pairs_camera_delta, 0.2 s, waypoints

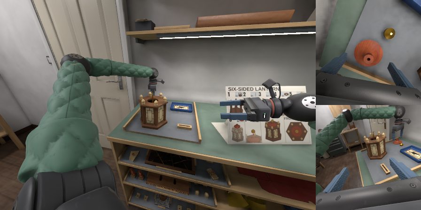R 268 17 428, -86 5 50, 45 -39 81, 110. L -38 -71 946, 1 90 43, 3 43 -90, 110. Base. Camera 419, 0 -90 -43

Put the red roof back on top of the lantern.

R: position x=+0 y=+0 z=+0 | L: position x=+0 y=+20 z=+9 | base forward=+0 left=+0 turn_left=+0.0
